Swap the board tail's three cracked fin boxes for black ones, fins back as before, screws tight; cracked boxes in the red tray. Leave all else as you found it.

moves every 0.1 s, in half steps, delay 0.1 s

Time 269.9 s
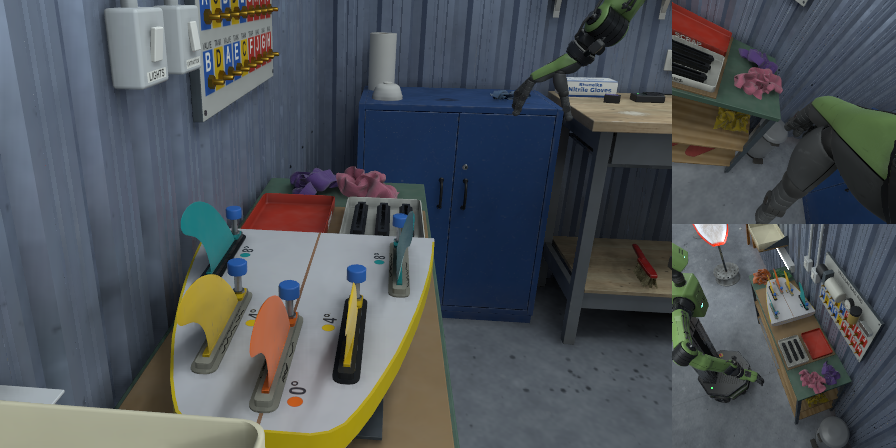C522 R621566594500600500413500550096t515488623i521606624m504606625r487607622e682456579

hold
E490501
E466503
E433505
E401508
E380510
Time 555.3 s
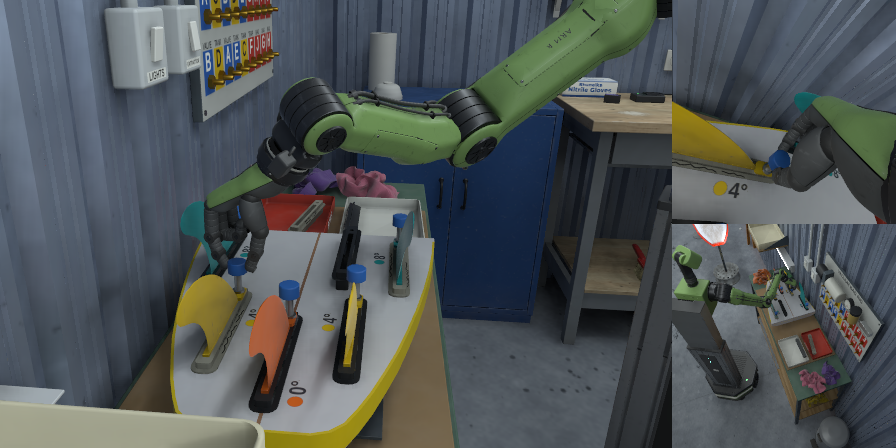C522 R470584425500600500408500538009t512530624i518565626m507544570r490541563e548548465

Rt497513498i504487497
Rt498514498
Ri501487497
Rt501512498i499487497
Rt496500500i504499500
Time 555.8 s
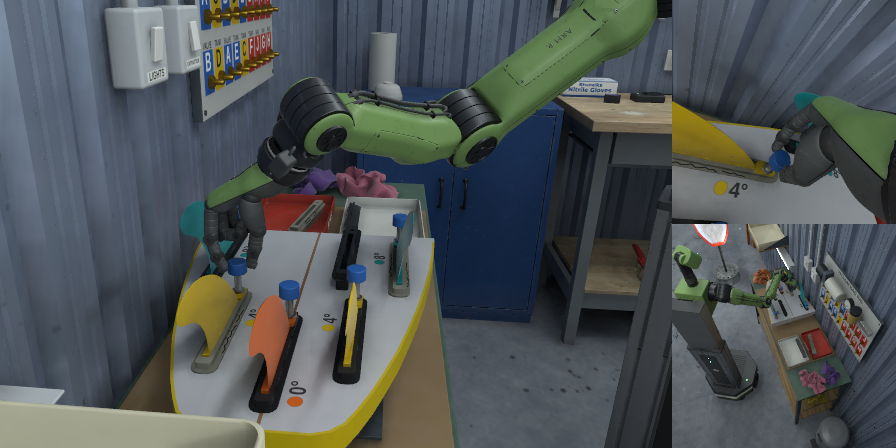C522 R470584425500600500408500538003t503535624i527561626m507544570r490541563e548548465

Rt495497500i504502499
Rt497496500i502503499
Rt503494500i497506500
Rt510492500i490507500
Rt514493500i486506500
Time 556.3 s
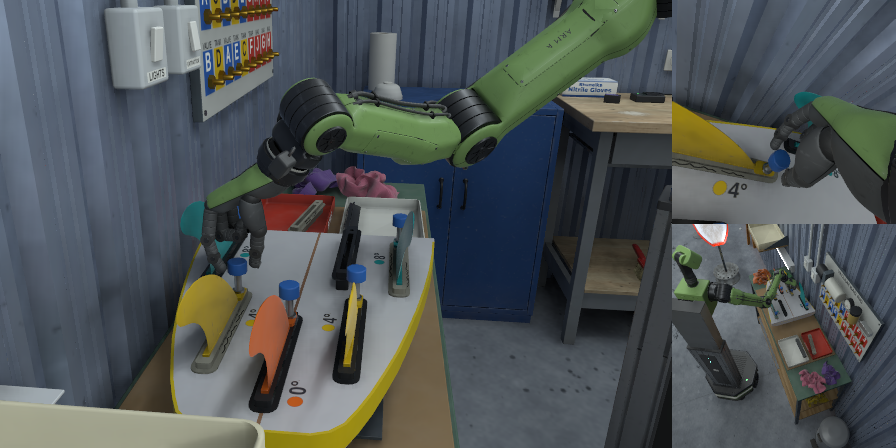C522 R470584425500600500408500538009t501530624i529565625m507544570r490541563e548548465

Rt512497500i489502500
Rt507503499i494496499
Rt503510498i499490498
Rt501513498i501488498
Rt499510498i502489498
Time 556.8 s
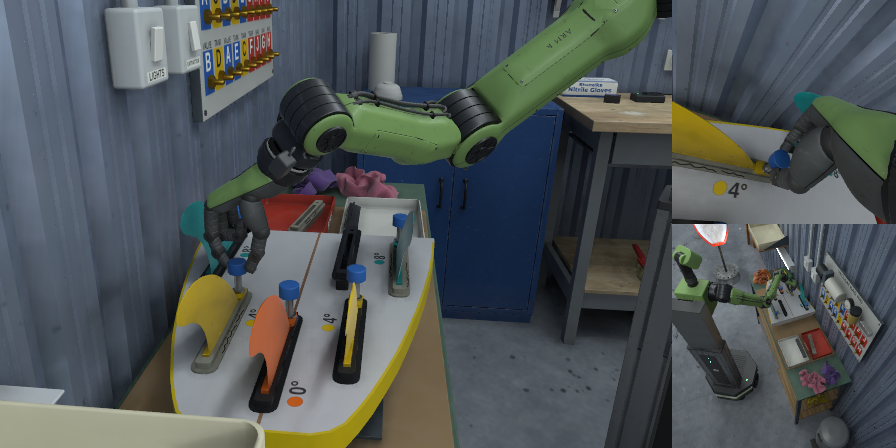C522 R470584425500600500408500538011t515529624i515566625m507544570r490541563e548548465

Rt498510498
Rt497510497i503489497
Rt496511497i504488497
Rt496512498i505488497
Rt496513498i504487497
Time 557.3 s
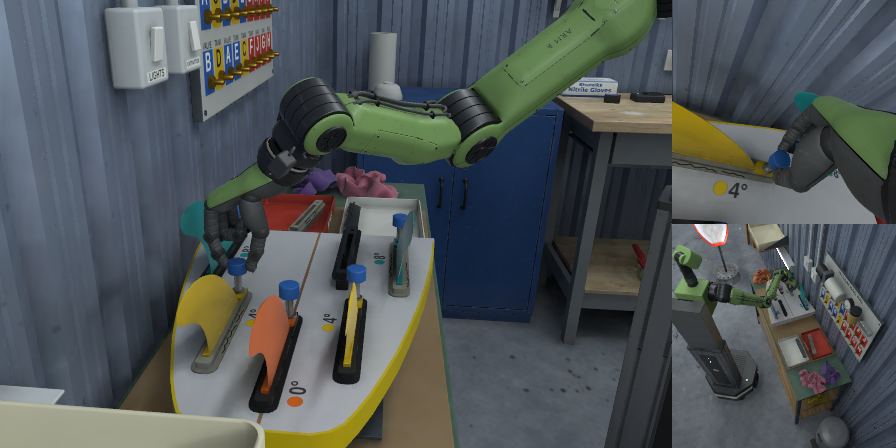C522 R470584425500600500408500538009t511531624i519565626m507544570r490541563e548548465

Rt497513498i503487497
Rt499513498i502487497
Rt501513498i500487497
Rt497501500i503498500
Rt495498500i504501500
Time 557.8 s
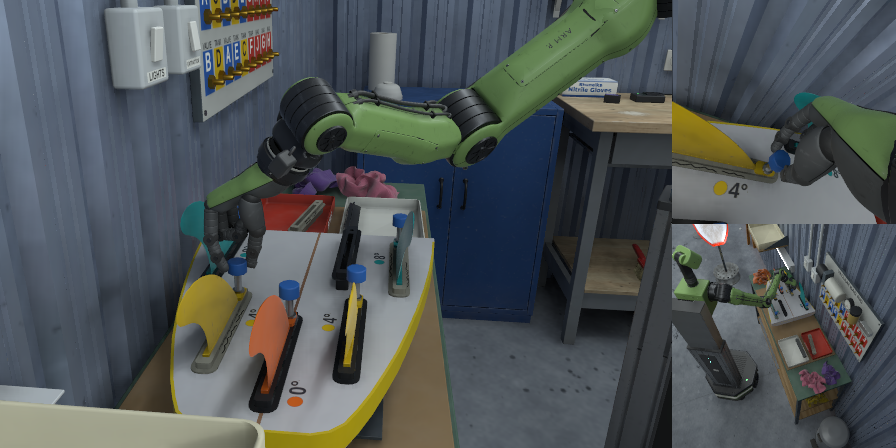C522 R470584425500600500408500538002t502536624i528560626m507544570r490541563e548548465

Rt496497500i504502500
Rt500495500i499504500
Rt508493500i492507500
Rt514492500i487507500
Rt514494500i487505500
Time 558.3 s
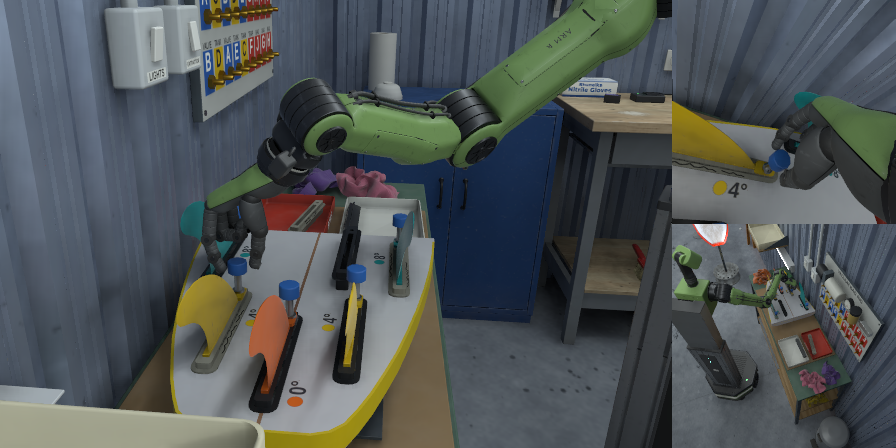C522 R470584425500600500408500538012t504529624i526567626m507544570r490541563e548548465

Rt509500499i492499499
Rt504508498i497492498
Rt501512498i500488498
Rt498511498i501488498
Ri502489498
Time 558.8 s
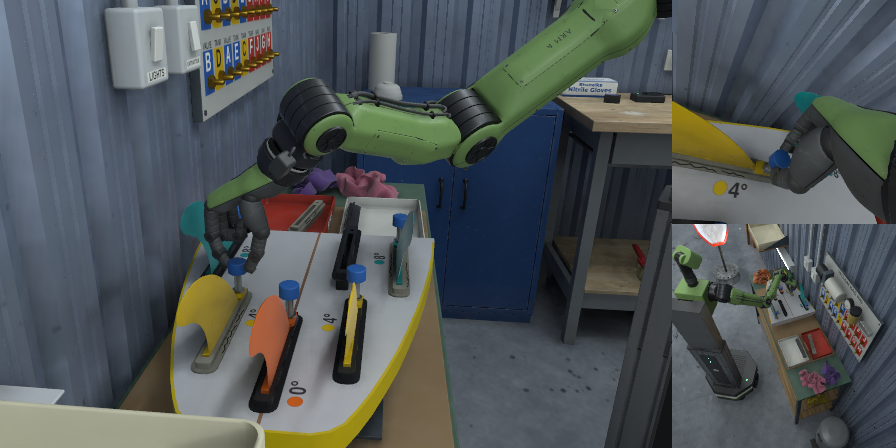C522 R470584425500600500408500538010t515530623i515566625m507544570r490541563e548548465

Rt497510498i503489497
Rt497511498i505489497
Rt496511498i505488497
Rt496512498i504488497
Rt497513498i503487497
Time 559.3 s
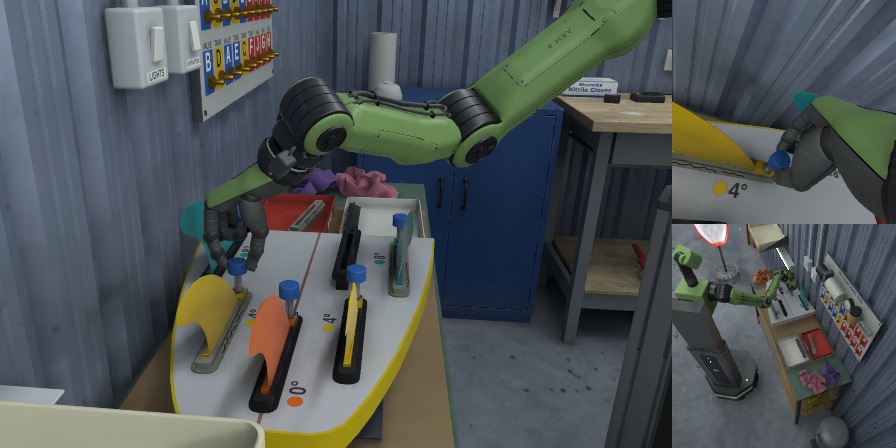C522 R470584425500600500408500538008t508531624i522564626m507544570r490541563e548548465

Rt498513498i502487497
Rt500513498i501487497
Rt497502500i503497500
Rt496499500i504500500
Rt495498500i504501499
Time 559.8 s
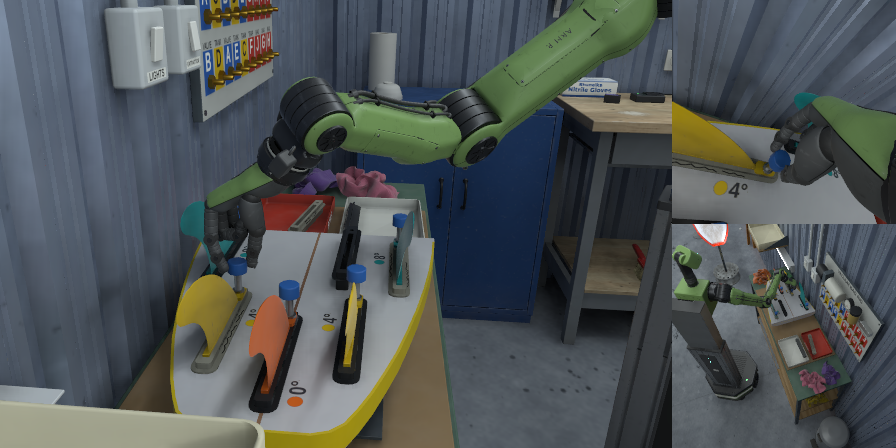C522 R470584425500600500408500538003t502535624i529561626m507544570r490541563e548548465

Rt498496500i501503499
Rt505494500i495506500
Rt512492500i489508500
Rt514494500i486506500
Rt511498499i490501499
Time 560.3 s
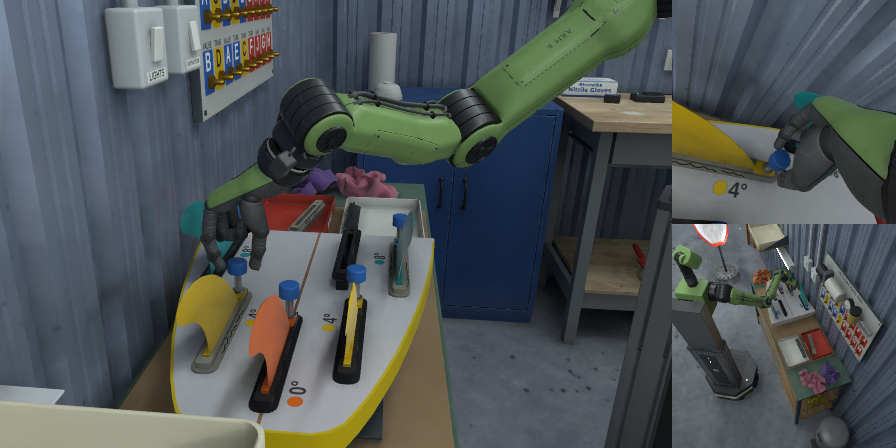C522 R470584425500600500408500538014t507527624i523569625m507544570r490541563e548548465

Rt506505499i495495499
Rt502510498i499489498
Rt501512498i501488498
Rt498510498i502489498
Ri503489498
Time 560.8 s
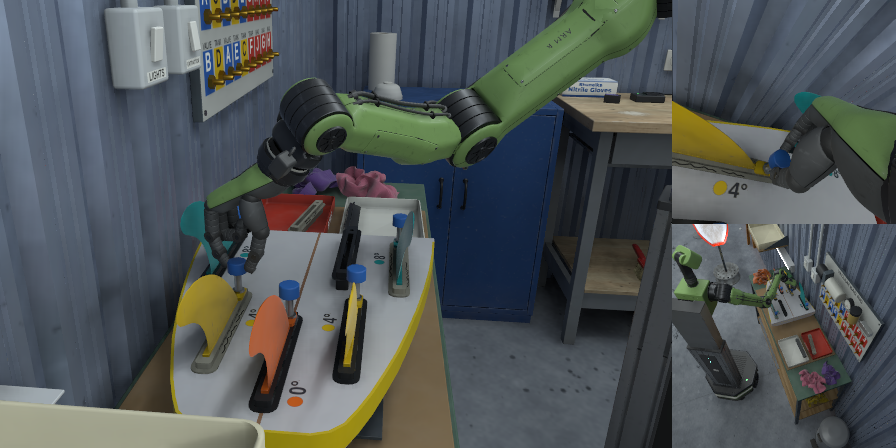C522 R470584425500600500408500538010t515530624i515566625m507544570r490541563e548548465

Rt497510498i504489498
Rt496511497i504488497
Rt496512498i504488497
Rt497513498i504487497
Rt498514498i503487497
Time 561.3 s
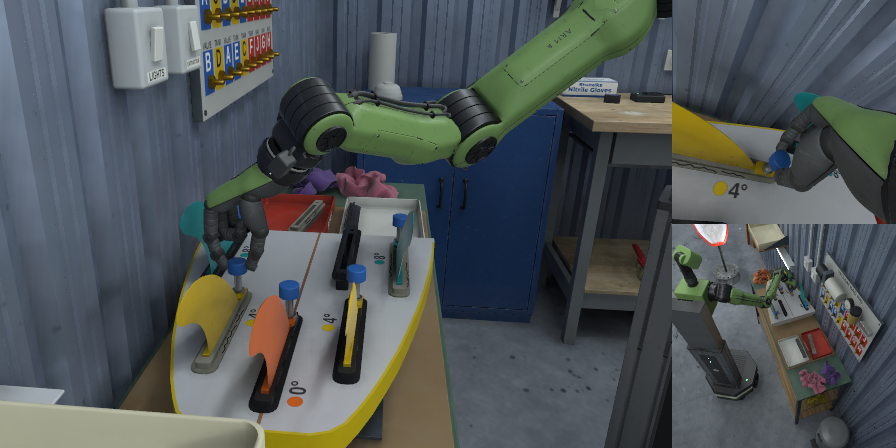C522 R470584425500600500408500538008t508531624i522564626m507544570r490541563e548548465

Rt499513498i501487497
Rt501513498i500487497
Rt496501500i503498500
Rt495498500i504501500
Rt497497500i503503500
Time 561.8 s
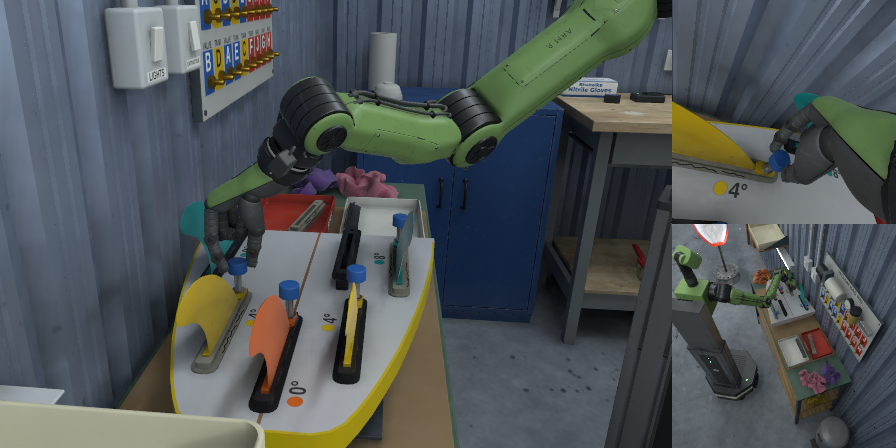C522 R470584425500600500408500538002t501535624i529560626m507544570r490541563e548548465

Rt502494500i498505499
Rt509492500i491507500
Rt514492500i487507500
Rt513496500i488503500
Rt507502499i493498499
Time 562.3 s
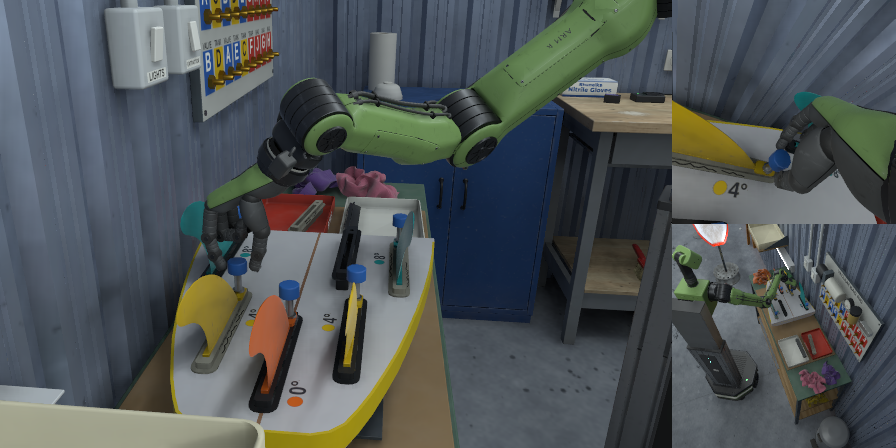C522 R470584425500600500408500538016t513526624i518569626m507544570r490541563e548548465

Rt503509498i498491498
Rt501512498i500488498
Rt499510498i502488498
Rt498510498
Rt497510497i503489497
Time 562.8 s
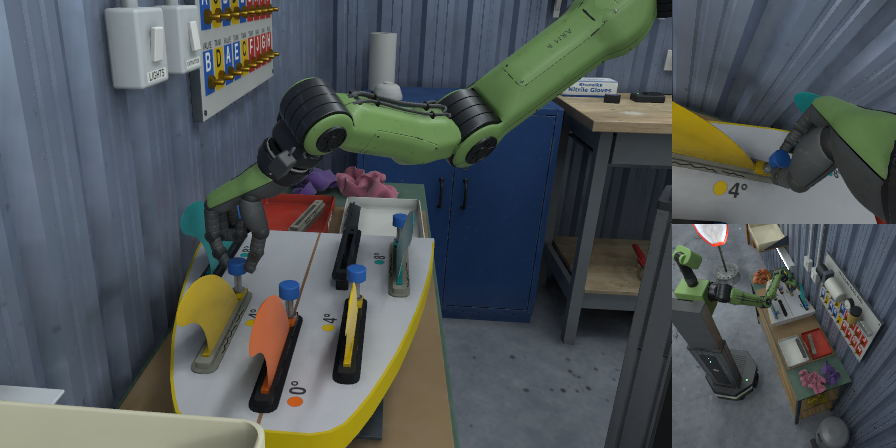C522 R470584425500600500408500538010t515530624i516565626m507544570r490541563e548548465

Rt497511498i504489497
Rt496512498i504488497
Rt497513498i505488497
Rt497513498i503487497
Rt498513498i502486497
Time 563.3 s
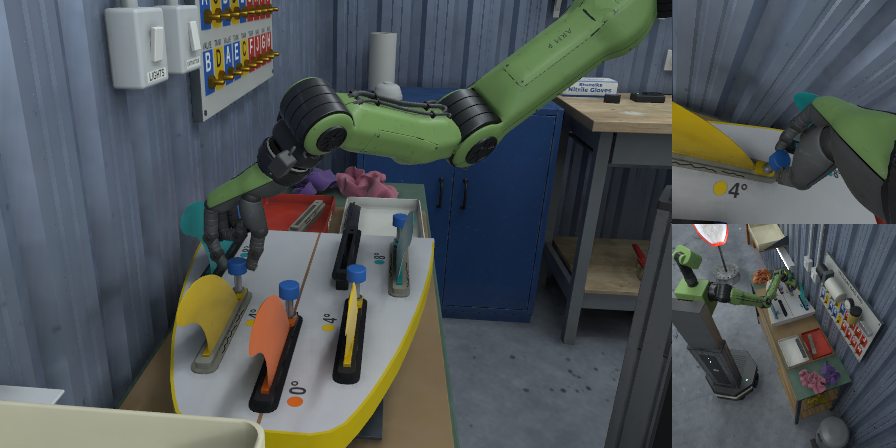C522 R470584425500600500408500538007t507532624i523564626m507544570r490541563e548548465

Rt500513498
Rt497502499i503497499
Rt496499500i504500500
Rt495498500i504501500
Rt499496500i500504500
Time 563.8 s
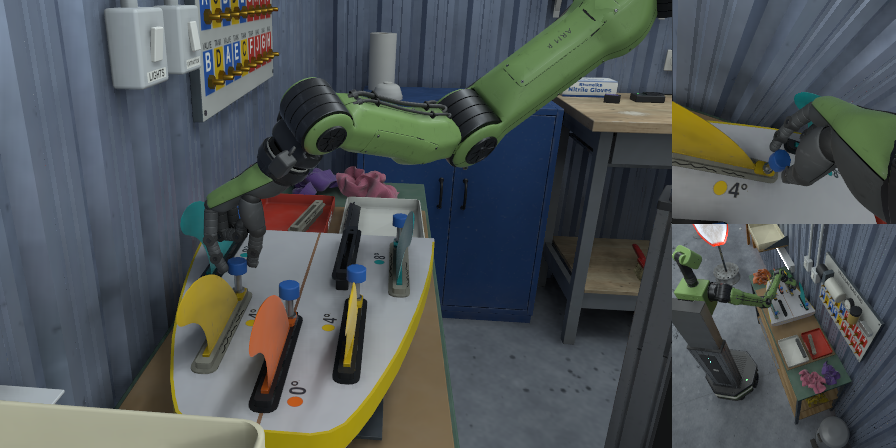C522 R470584425500600500408500538004t500534624i530561626m507544570r490541563e548548465

Rt506493500i494507500
Rt513492500i488507500
Rt514494500i486505500
Rt510499499i491500499
Rt505506499i497494499
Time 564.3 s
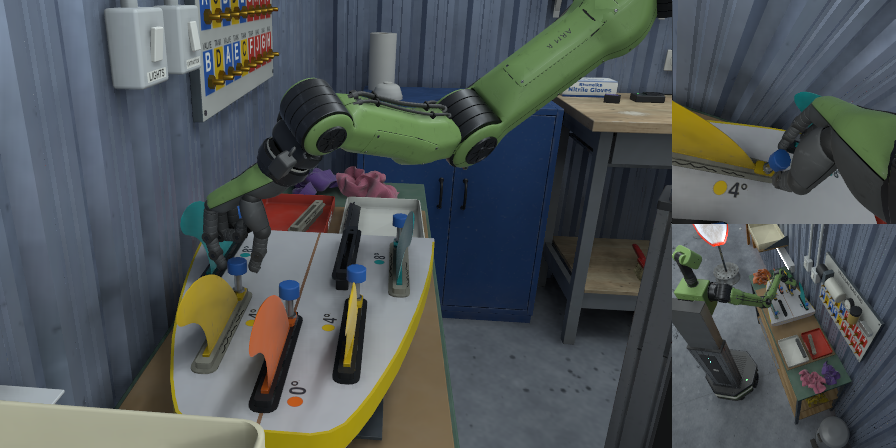C522 R470584425500600500408500538016t513526624i517569626m507544570r490541563e548548465

Rt502511498i500489498
Rt501512498i501488498
Rt498510498
Ri503489497
Rt497510498i504489497
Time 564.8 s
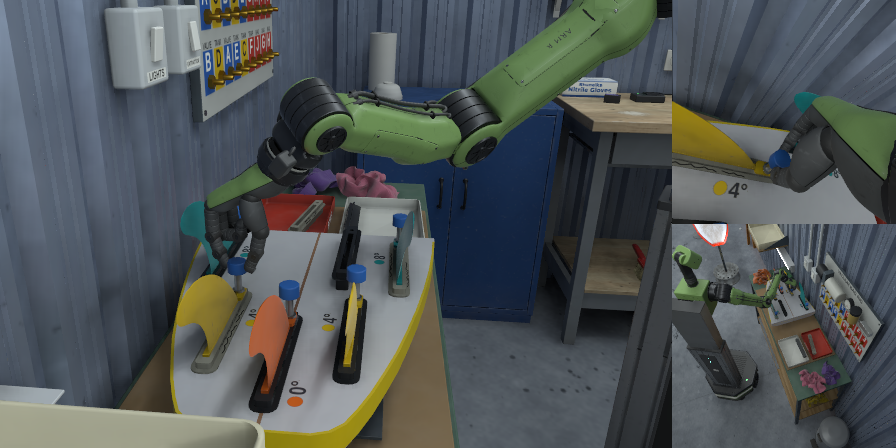C522 R470584425500600500408500538010t514530624i516566626m507544570r490541563e548548465

Rt496511498i505488497
Rt496512498i504488497
Rt497513498i504487497
Rt498513498i503487497
Rt499513498i501487497
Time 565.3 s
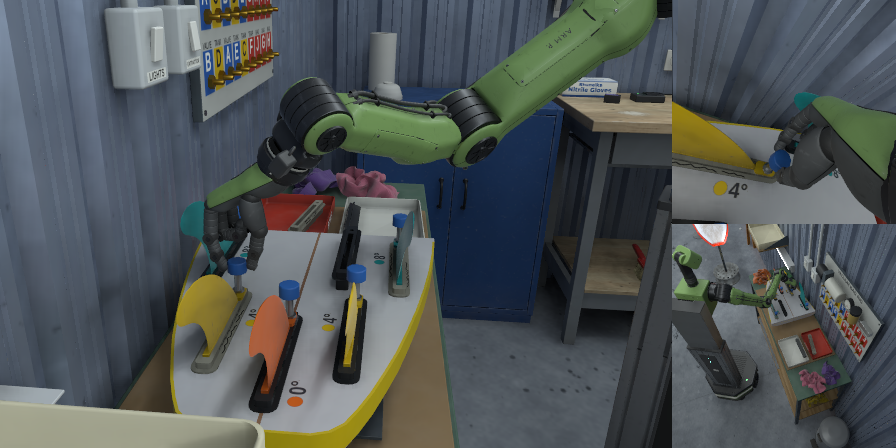C522 R470584425500600500408500538006t506533624i525563626m507544570r490541563e548548465

Rt501512498i498487496
Rt496500500i503499500
Rt495497500i504502500
Rt497496500i502503500
Rt503494500i496506500
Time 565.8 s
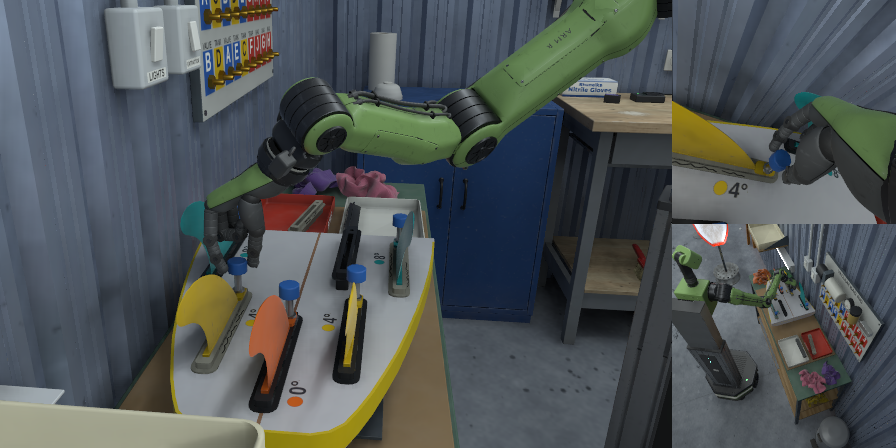C522 R470584425500600500408500538004t499534624i531561626m507544570r490541563e548548465

Rt510492500i490507500
Rt515493500i487506500
Rt512497499i489502499
Rt507503499i495496499
Rt503510498i499490498
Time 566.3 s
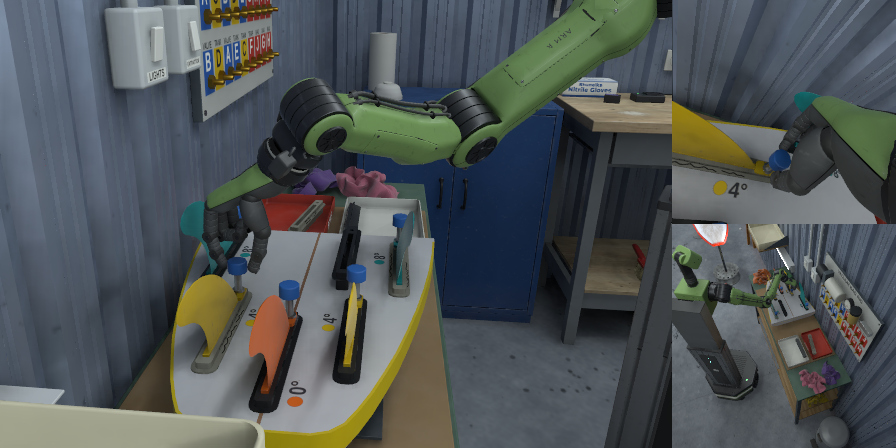C522 R470584425500600500408500538016t514526624i516569625m507544570r490541563e548548465

Rt501512498i501488498
Rt498510498i501489498
Ri502489498
Rt497510498i503489497
Rt496511498i504489497
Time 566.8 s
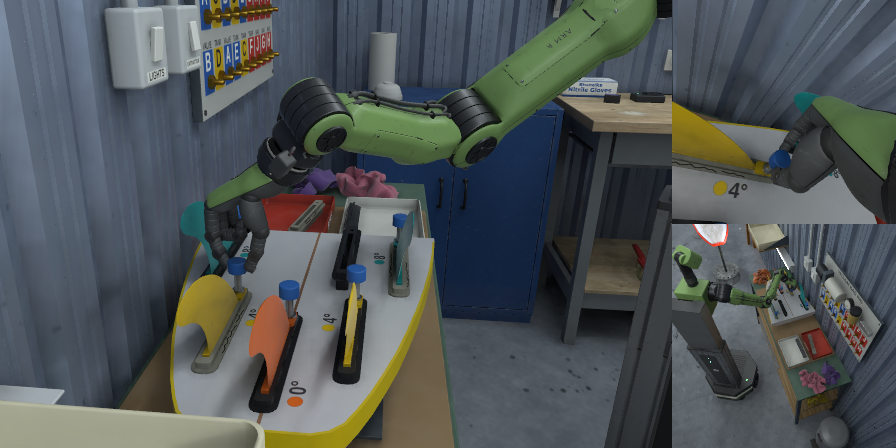C522 R470584425500600500408500538010t513530624i517565626m507544570r490541563e548548465

Rt496512498i505488497
Rt496513498i504488497
Rt497513498i503487497
Rt499513498i502486497
Rt500513498
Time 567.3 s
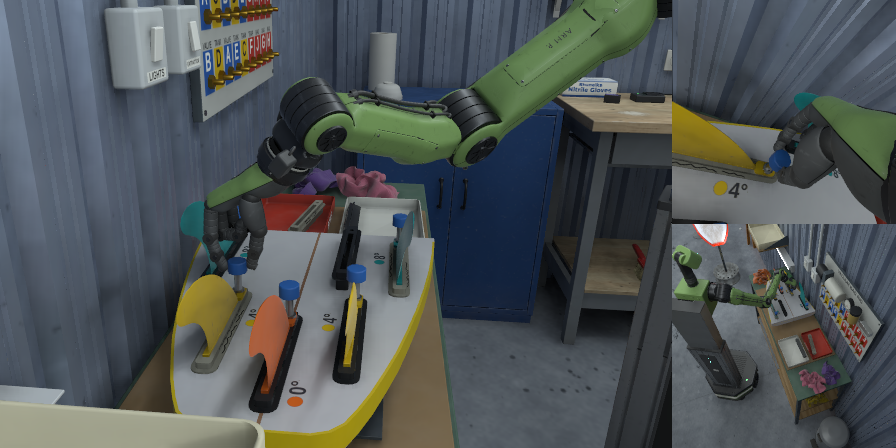C522 R470584425500600500408500538005t505533624i525563626m507544570r490541563e548548465

Rt496502500i502498500
Rt495498500i503501500
Ri503502499
Rt501495500i500504499
Rt508492500i493507500
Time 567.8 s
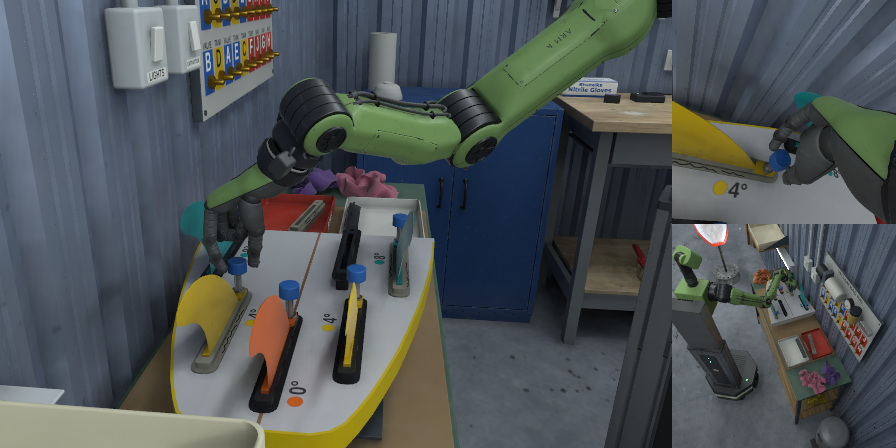C522 R470584425500600500408500538005t499533624i531562625m507544570r490541563e548548465

Rt513492500i487507500
Rt514494500i487505500
Rt509500499i492499499
Rt504507499i497492499
Rt501512498i500488498
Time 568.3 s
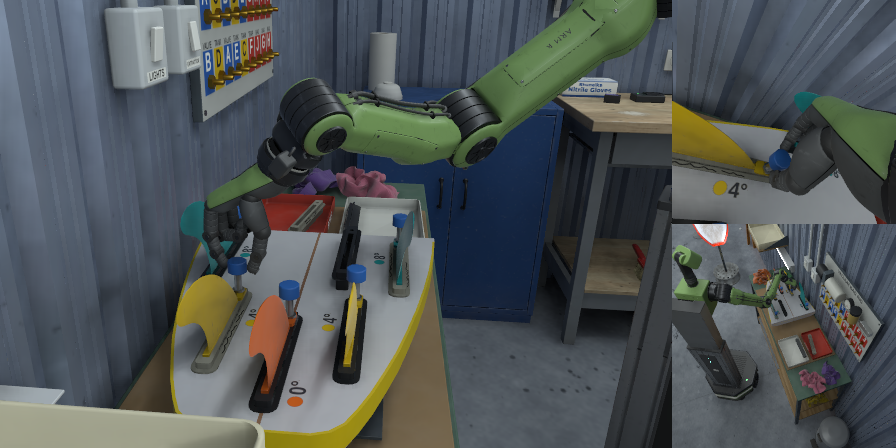C522 R470584425500600500408500538015t515526624i515568625m507544570r490541563e548548465

Rt498511498i501488498
Rt498510498i502489498
Rt497510497i503489497
Rt497511497i505489497
Rt496511498i505488497
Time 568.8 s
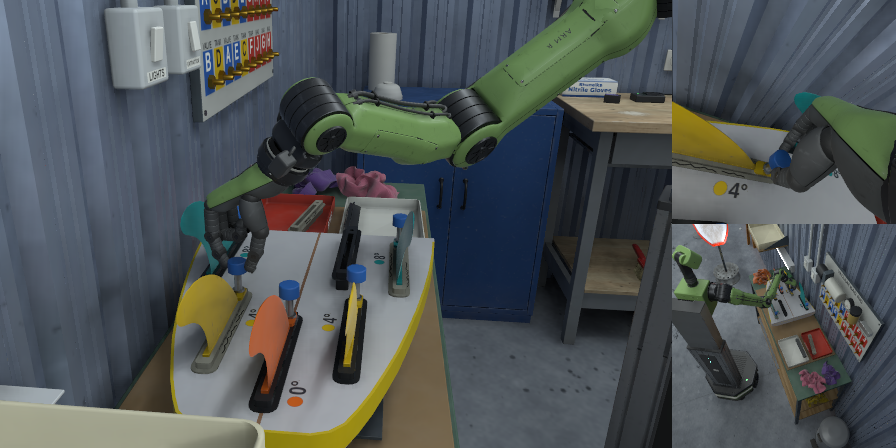C522 R470584425500600500408500538010t513530624i518565625m507544570r490541563e548548465

Rt496512498i504488497
Rt497513498i503487497
Rt498514498i502486497
Ri501487497
Rt503510499i500490497
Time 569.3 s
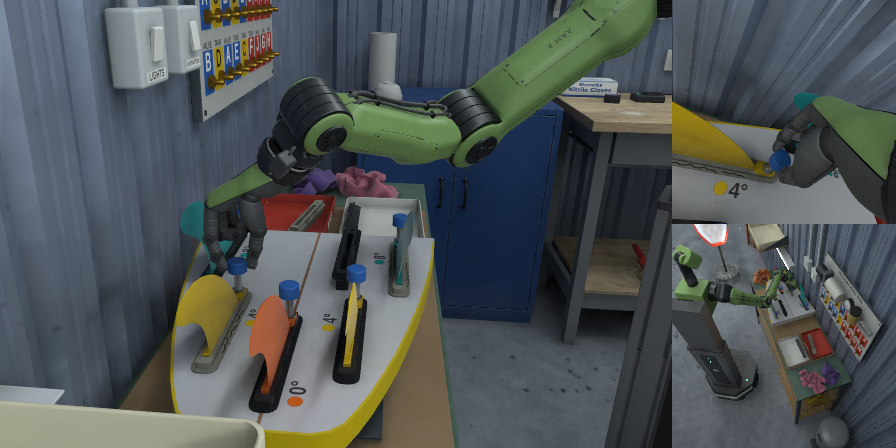C522 R470584425500600500408500538004t504534624i526562626m507544570r490541563e548548465

Rt501505499i500494498
Rt497500500i503499499
Rt495498500i504502500
Rt498495500i500504500
Rt505492500i494507500
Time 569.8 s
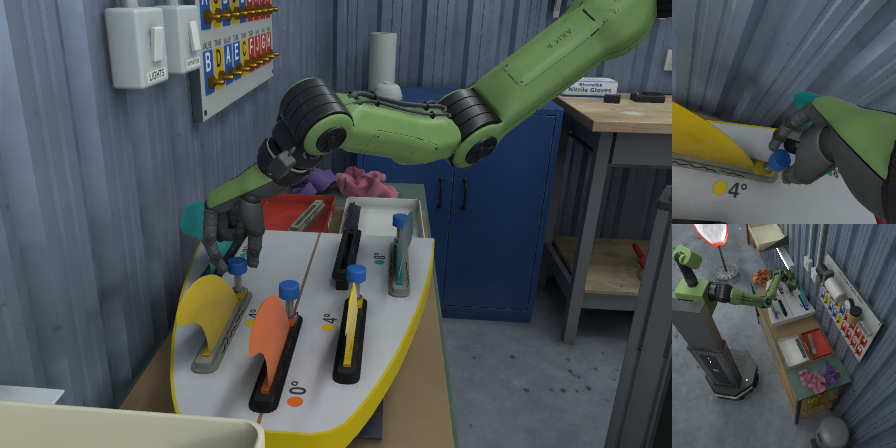C522 R470584425500600500408500538004t499534624i531561625m507544570r490541563e548548465

Rt512492500i487507500
Rt514494500i486505500
Rt498501500i501499500
Rt502499500i498500500m499499503r500500502
Rt504498500i496501500m499499505r500499503
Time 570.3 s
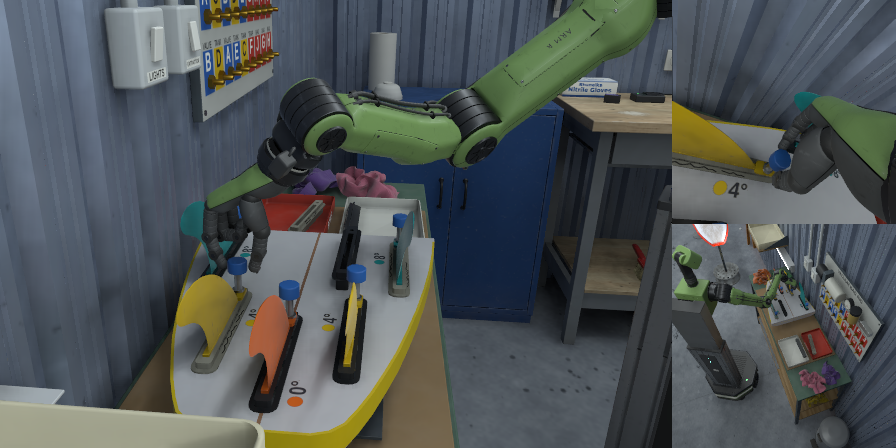C522 R470584425500600500408500538015t508527625i521568626m507544570r490541563e548548465

Rt507503500
Rt503507500i497496500
Rt501506500
Rt501500500i500494500
Rt501503499i501497499
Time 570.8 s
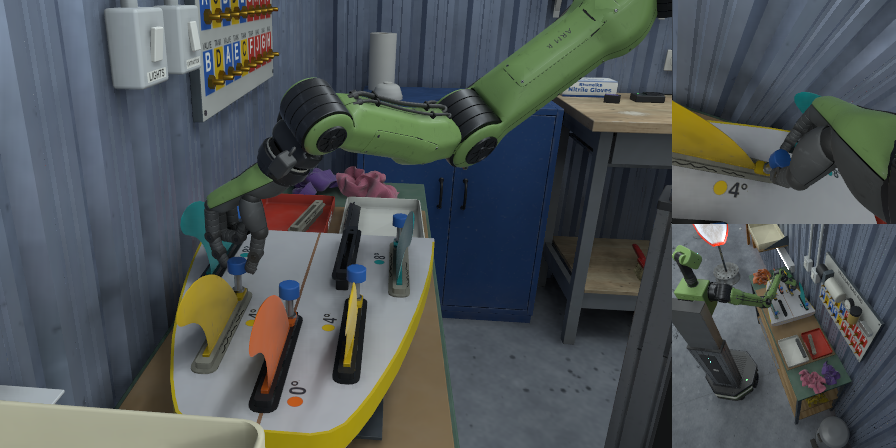C522 R470584425500600500408500538011t515529625i515567626m506543574r490540566e548548465

Rt501508498i501493498m500501498r500500499
Rt501511497i501490497m500500497r500500497
Ri501491498m500500497
Rm500500497r500500497
Rm500500497r500500497
Rm500500497
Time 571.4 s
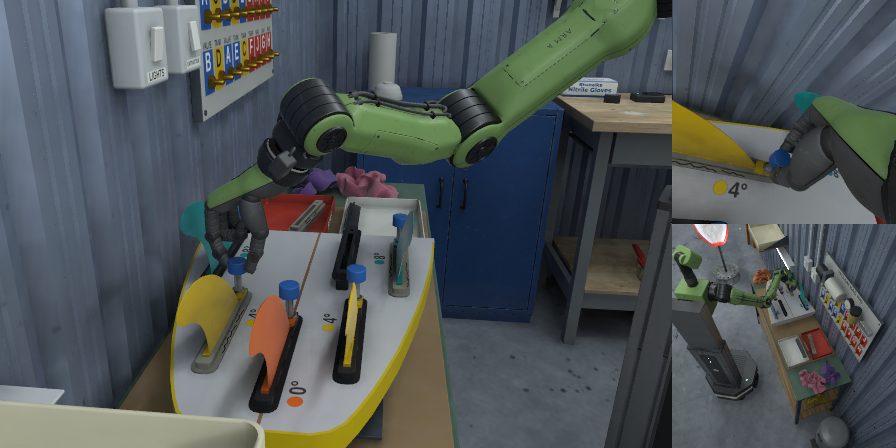C522 R470584425500600500408500538010t515530624i515566626m506544570r490540562e548548465

Rm500500497r500500497
hold
Rm500500497r500501497
hold
Rm500500497
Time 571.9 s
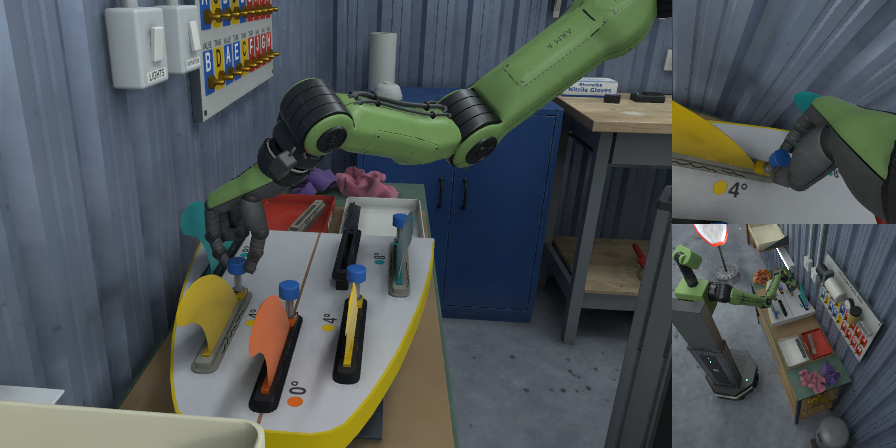C522 R470584425500600500408500538010t515530624i515566626m506544566r490541557e548548465

Rm500501498r500501499
hold
hold
Rm500501499r500501499
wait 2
Rt501507498i501493498m500500501r500500501
Rt500498500i500503500m500499502r500499502
Rt500495500i500505500m500499503r500499503
Rm500500503
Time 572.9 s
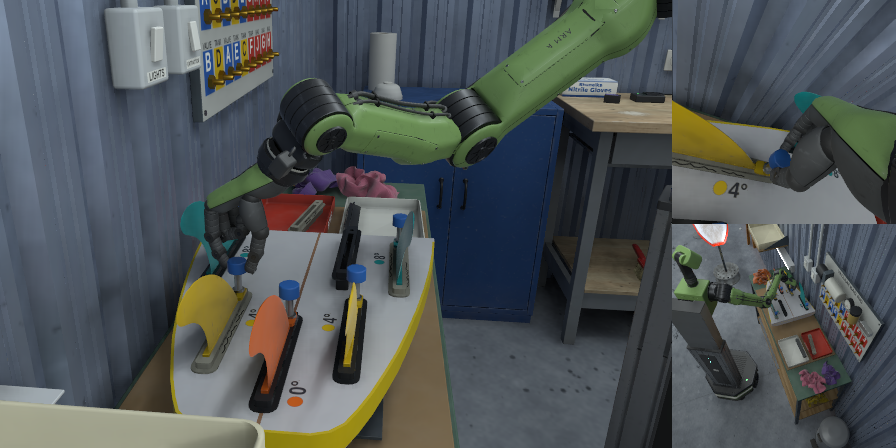C522 R470584425500600500408500538013t515528624i515568625m506545564r490542557e548548465

Rt501498500i499502500r500500502
Rt502499500m500500502
Rr500500502
Rt501504500i500496500m500500502
Rt500509499i501491499
Rt500513498i502487498r500499501
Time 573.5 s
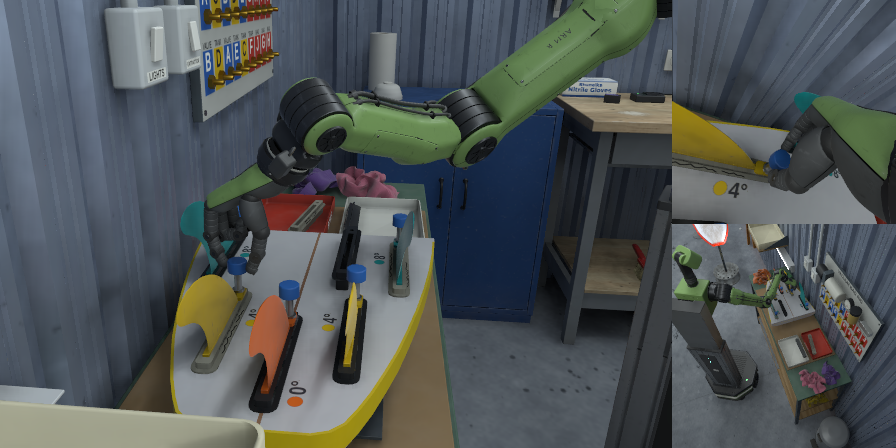C522 R470584425500600500408500538012t517529624i515567625m506544568r490542561e548548465

Rt498511498i502489498
Rt497510498i502489498m500500501
Rt496510497i502489497
Rt496511497i504489497
Rt495512497i505488497
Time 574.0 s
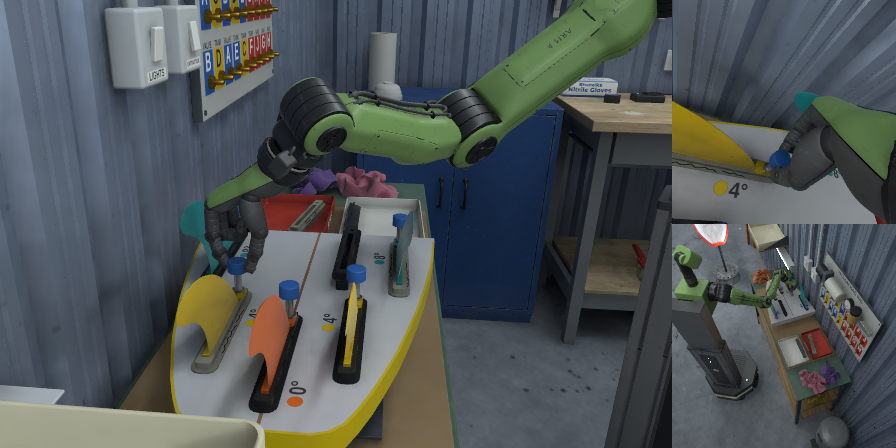C522 R470584425500600500408500538010t514530624i516566626m506544569r490541561e548548465

Rt495513498i505488497
Rt496514498i504487497
Rt498514498i503487497
Rt500514498i501487497r500500501
Rt496503500i502497500
